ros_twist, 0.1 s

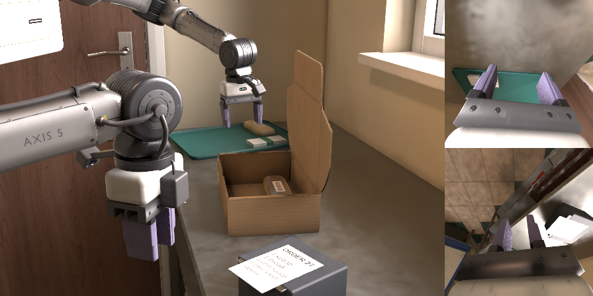R 454 -273 163, 0 0 -100, 12 99 0, 30. L 380 470 121, 5 2 -100, -86 -51 -5, 74. Base. Camera 704 -791 466, -27 91 -31, 96 28 -2

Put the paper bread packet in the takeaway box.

right_twist: {linear: {x: 0.000, y: 0.000, z: 0.000}, angular: {x: 0.00, y: 0.00, z: 0.00}}
right_gripper: {position: 0.030}
left_twist: {linear: {x: -0.019, y: 0.226, z: -0.020}, angular: {x: 0.04, y: 0.02, z: 0.10}}
left_gripper: {position: 0.074}
cmd_vel: {linear: {x: 0.000, y: 0.000}, angular: {z: 0.00}}
